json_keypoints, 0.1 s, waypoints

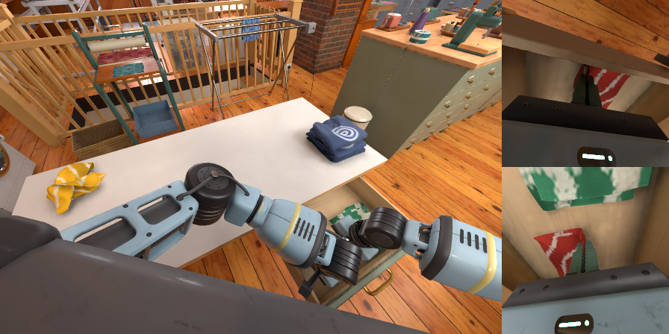R 416 -215 711, 8 20 -98, -72 -66 -19, 3. L 348 -129 710, 19 9 -98, 69 69 20, 3. Base. Head 12 50. Camera 185 16 1317, 63 13 -77, 21 -98 0
{"right": {"points": [406.8, -238.8, 828.0, 424.4, -207.4, 713.0, 407.5, -223.0, 708.5]}, "left": {"points": [324.8, -140.5, 826.8, 355.9, -121.3, 711.9, 340.0, -137.2, 707.3]}, "base": [0.0, 0.0, 0.000], "head": [0.211, 0.874]}

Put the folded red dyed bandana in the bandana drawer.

{"right": {"points": [402.8, -241.4, 821.9, 417.4, -213.3, 705.5, 399.5, -230.0, 701.8]}, "left": {"points": [321.4, -144.2, 820.6, 347.8, -128.9, 704.2, 333.9, -142.9, 700.9]}, "base": [-0.3, 0.1, 0.000], "head": [0.203, 0.873]}
